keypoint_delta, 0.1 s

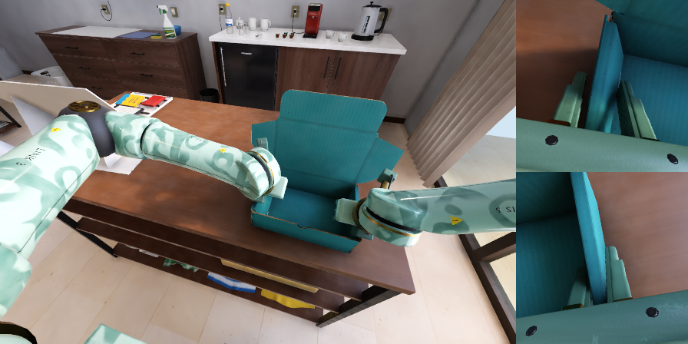R 238 428 257, 16 85 50, 96 -1 -29, 9. L 24 419 340, 14 85 51, 95 3 -31, 33. Base. Head 16 46. Camera 454, 0 72 70, 100 0 0

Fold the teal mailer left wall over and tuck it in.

R500501499510499500493499505 L500503501464501511526502490 B500500500
